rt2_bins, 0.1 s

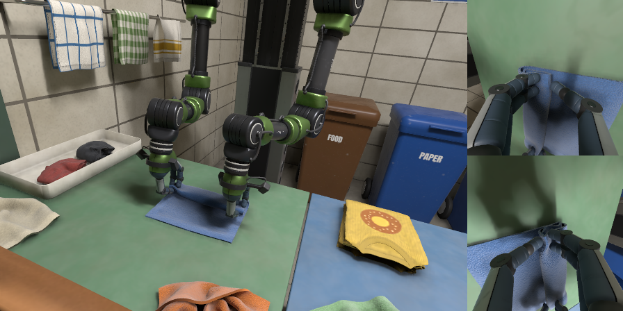R 435 -119 835, -40 0 -92, -92 0 40, 8, tips 0 -12 144, 12 13 146, -12 14 146. L 436 92 833, -40 0 -92, 92 0 -40, 16, tips 0 17 146, 12 -16 147, -12 -16 147. Base. Camera 1011 264 1273, -86 -29 -43, -36 93 8

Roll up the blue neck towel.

0 128 128 132 129 119 128 237 128 128 128 128 128 128 128 128 128 127 128 132 129 119 128 222 128 128 128 128 128 128 128 128 128 128 128 128
